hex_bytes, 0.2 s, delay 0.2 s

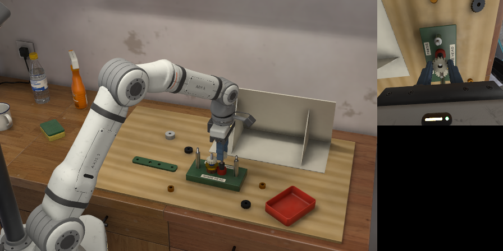R 83 960 1296, -1 100 1, -36 0 -93, 31. Base. Camera 1077, -1 55 83, 100 2 0

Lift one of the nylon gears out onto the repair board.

89A90F79B800800800C2A800800800
